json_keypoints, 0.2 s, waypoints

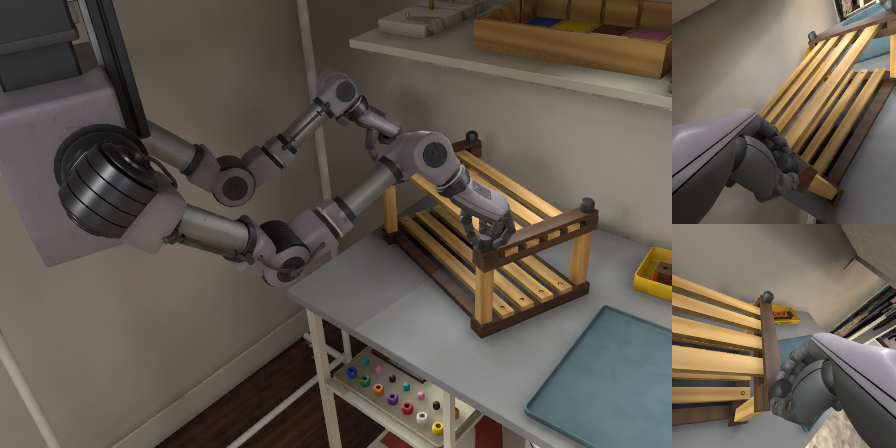R 651 -204 232, 0 1 -100, 85 -52 0, 21, tips 15 29 124, 22 64 125, 5 66 125, -12 41 58, -27 39 53. L 653 193 231, 1 1 -100, -92 40 0, 22, tips 16 -29 124, 22 -66 126, 5 -66 125, -12 -41 58, -27 -39 52. Base. Camera 48 -1013 924, 30 79 -54, 90 -41 -11
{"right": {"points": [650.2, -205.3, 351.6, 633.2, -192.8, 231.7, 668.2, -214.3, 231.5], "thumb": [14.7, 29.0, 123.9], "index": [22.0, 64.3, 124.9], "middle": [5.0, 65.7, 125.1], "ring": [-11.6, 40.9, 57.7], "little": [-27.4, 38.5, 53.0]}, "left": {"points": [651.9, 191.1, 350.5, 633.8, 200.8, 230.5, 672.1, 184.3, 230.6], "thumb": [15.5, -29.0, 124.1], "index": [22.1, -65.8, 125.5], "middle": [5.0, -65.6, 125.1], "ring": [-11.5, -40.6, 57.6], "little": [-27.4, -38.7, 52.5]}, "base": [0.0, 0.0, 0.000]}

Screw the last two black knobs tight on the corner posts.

{"right": {"points": [652.0, -203.7, 351.6, 644.5, -192.0, 231.7, 659.1, -213.8, 231.5], "thumb": [16.9, 45.9, 118.8], "index": [21.0, 57.1, 122.9], "middle": [5.0, 55.7, 122.1], "ring": [-11.6, 41.9, 55.7], "little": [-27.4, 39.5, 51.0]}, "left": {"points": [651.0, 193.6, 350.5, 643.2, 203.7, 230.4, 661.2, 183.4, 230.6], "thumb": [15.7, -46.0, 119.1], "index": [21.2, -56.2, 123.1], "middle": [5.0, -57.8, 122.1], "ring": [-11.4, -40.8, 57.5], "little": [-27.2, -38.9, 51.8]}, "base": [0.1, 0.0, 0.000]}
